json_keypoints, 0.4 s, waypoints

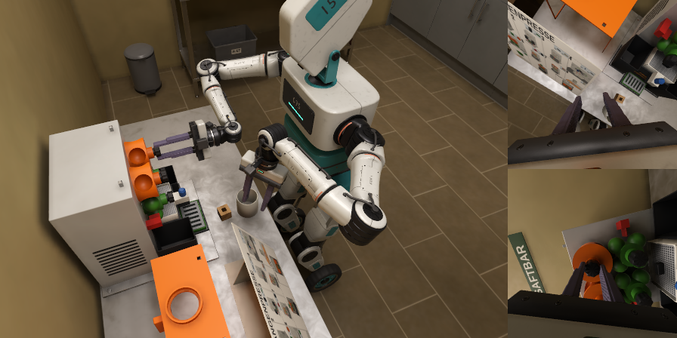R 605 -87 363, 100 -5 0, 2 37 -93, 35. L 385 201 321, 19 0 -98, 62 -77 12, 52. Base. Camera 641 778 1190, -27 -60 -75, -92 40 0
{"right": {"points": [485.1, -81.8, 362.5, 604.4, -97.3, 388.4, 605.5, -77.1, 337.8]}, "left": {"points": [362.1, 201.3, 438.3, 407.8, 173.4, 325.0, 362.9, 229.2, 316.1]}, "base": [0.0, 0.0, 0.000]}

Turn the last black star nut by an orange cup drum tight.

{"right": {"points": [485.1, -83.0, 361.9, 604.3, -98.9, 384.2, 605.6, -77.8, 341.7]}, "left": {"points": [362.1, 201.0, 438.3, 407.9, 173.1, 325.0, 362.9, 229.0, 316.2]}}
